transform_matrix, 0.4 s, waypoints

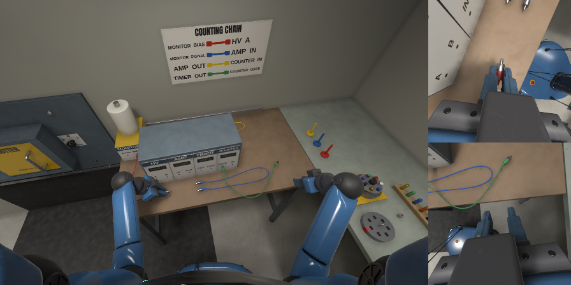R 439 -354 190, 49 14 -86, 26 -97 -1, 28. L 449 223 63, 20 -43 -88, -91 -42 0, 13. Base. Head 0 52. Camera 97 -14 876, 62 1 -79, 0 -100 -1
right matrix: 0.830 0.259 0.493 0.439 0.216 -0.966 0.143 -0.354 0.513 -0.012 -0.858 0.190; gripper: 0.028
left matrix: 0.373 -0.906 0.198 0.449 -0.800 -0.422 -0.426 0.223 0.470 0.001 -0.883 0.063; gripper: 0.013
base: 0.000 0.000 0.000
head: -0.001 0.909

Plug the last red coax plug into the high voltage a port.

right matrix: 0.830 0.259 0.493 0.439 0.216 -0.966 0.142 -0.354 0.513 -0.012 -0.858 0.190
left matrix: 0.595 -0.738 0.317 0.449 -0.652 -0.675 -0.346 0.229 0.470 -0.001 -0.883 0.064; gripper: 0.000
head: 0.000 0.910
